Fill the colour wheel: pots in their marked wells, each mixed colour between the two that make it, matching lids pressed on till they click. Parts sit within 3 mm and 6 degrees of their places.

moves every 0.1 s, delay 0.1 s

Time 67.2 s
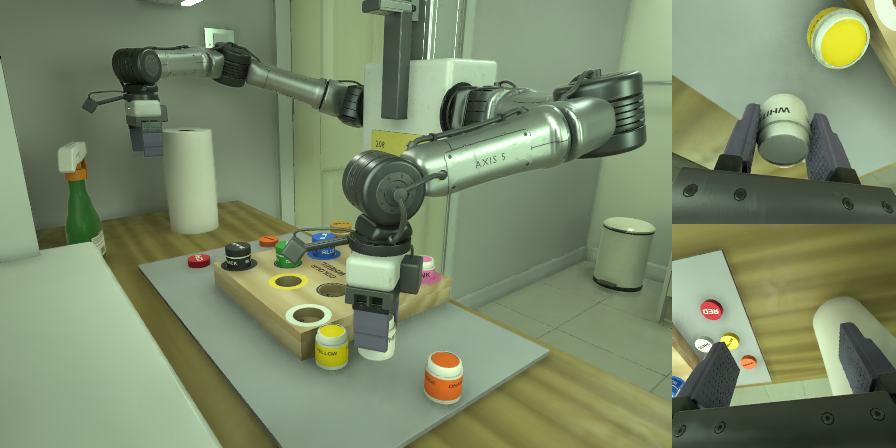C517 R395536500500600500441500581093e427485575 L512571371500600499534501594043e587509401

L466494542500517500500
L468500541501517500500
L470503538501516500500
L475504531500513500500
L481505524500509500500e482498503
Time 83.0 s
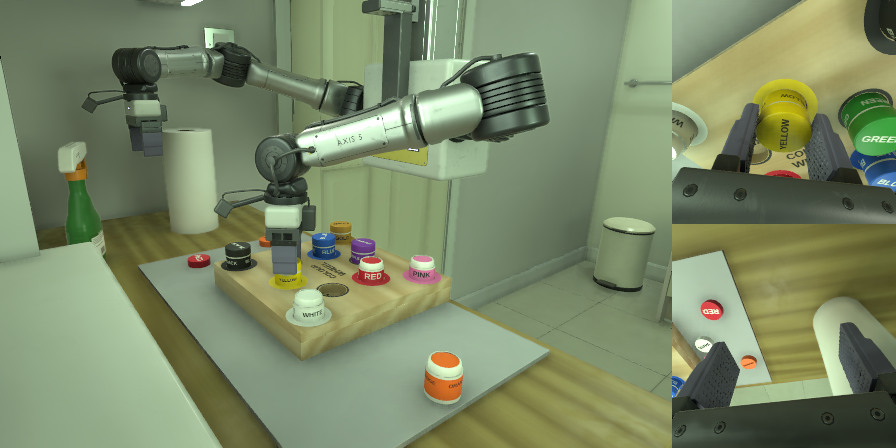C517 R395536500500600500441500581093e427486575 L480573425499600500504500600045e557504405

hold
L500501500
hold
L500498500
L500490500
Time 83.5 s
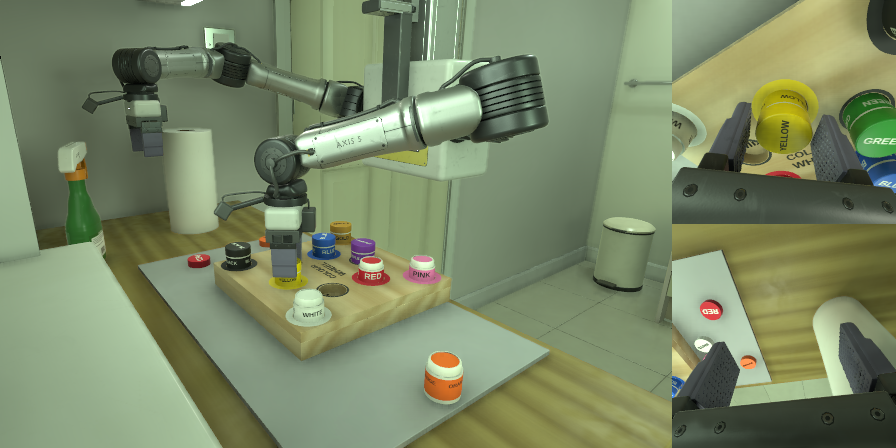C517 R395536500500600500441500581093e427486575 L481574425500600500504500600057e556505405

L499480502
L491474508500499501500e494485504
L482474517500497500500e482484509
L470483528500496500500e468488515
L462493535501495500500
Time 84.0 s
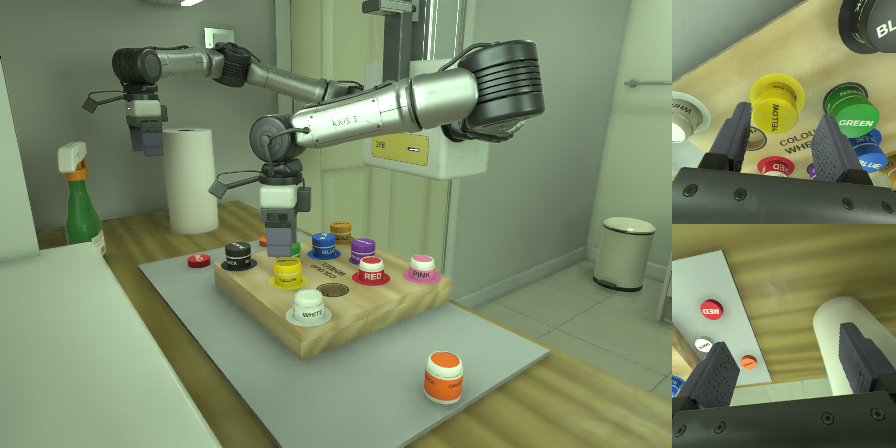C517 R395536500500600500441500581093e427485575 L477565428500600500502500600057e554499407

L459501539501495500500
L459505539500495500500
L459506539500495500500e456504529
L459507539500495500500e456504533
L459509538500495500500e458508535
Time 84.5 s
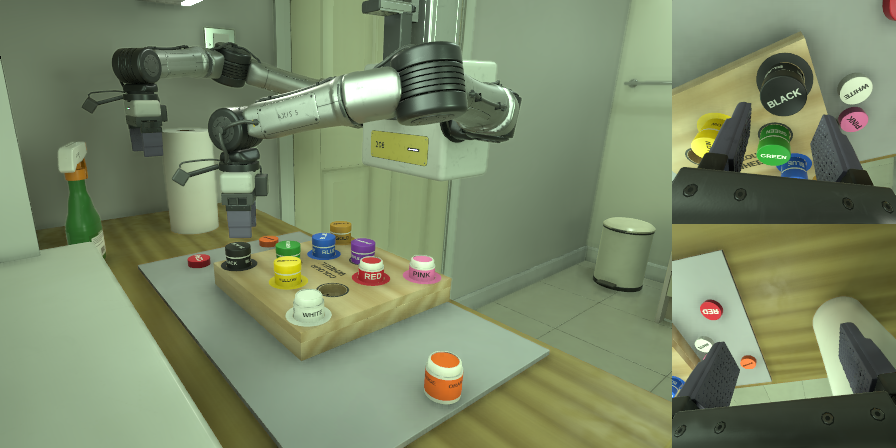C517 R395536500500600500441500581093e427486575 L456564446500600500493500600057e531500418

L459513538500495501500e460512537
L461517537500495501500
L464522534500495501500
L469527528500496500500
L476531522500497500500
